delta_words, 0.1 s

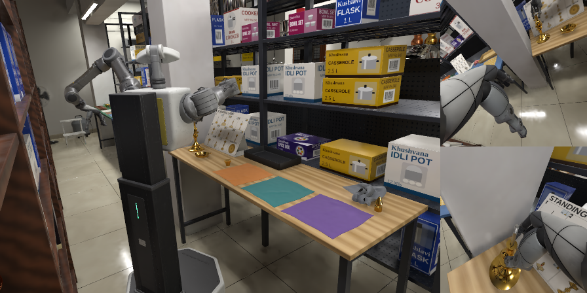R -210 396 2003, -38 91 15, 40 1 92, 28, tips 14 20 134, 16 81 135, 7 47 79, -11 44 71. L -812 327 1747, 0 100 0, -55 0 -84, 104, tips 9 10 133, 25 -112 135, 7 -113 135, -11 -113 131. Base. Camera 597, -2 28 96, 100 6 0

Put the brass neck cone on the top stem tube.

R right 7 up 4 near 3 open 2t500498500i500502500m500500500r500500500 L right 0 tipaway 0 B500500500
